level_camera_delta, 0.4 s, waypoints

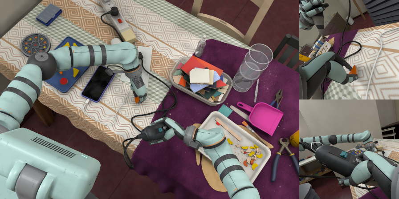R 65 990 358, -88 37 -30, -35 -8 93, 13, tips 12 14 106, 21 47 104, 5 33 91. L 31 1141 559, 0 100 0, -59 0 81, 6, tips 12 -26 105, 13 -53 106, 5 -37 57. Base. Camera 1155, 6 90 44, 100 -7 0

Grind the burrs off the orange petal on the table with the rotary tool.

R500499500500500500487t503515499i496486494m501497496 L500502499500516501494t500494499i501506498m500500500 B500500500
